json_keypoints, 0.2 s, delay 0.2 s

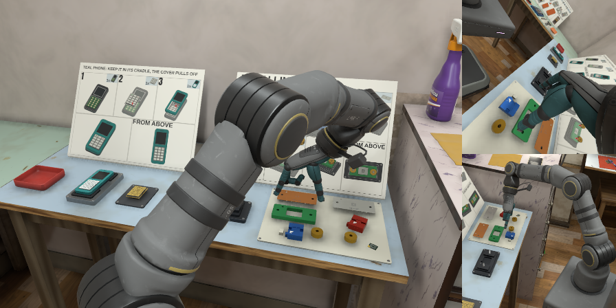R 478 -39 97, 0 0 -100, -29 96 0, 55, tips 13 -8 104, 13 84 105, 5 36 63. Base. Camera -111 -244 504, 75 47 -46, 53 -85 -1
{"arm": {"points": [477.9, -39.6, 216.7, 488.3, -75.3, 96.6, 466.7, -3.1, 96.9], "thumb": [12.9, -7.8, 104.1], "index": [12.9, 84.0, 105.5], "middle": [5.3, 36.2, 62.5]}, "base": [0.0, 0.0, 0.000]}

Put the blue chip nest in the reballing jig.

{"arm": {"points": [477.3, -38.8, 180.7, 485.2, -63.7, 60.8, 470.4, -14.3, 60.6], "thumb": [12.9, 11.0, 104.7], "index": [12.9, 68.9, 105.5], "middle": [5.5, 36.8, 62.4]}, "base": [0.0, 0.1, 0.000]}
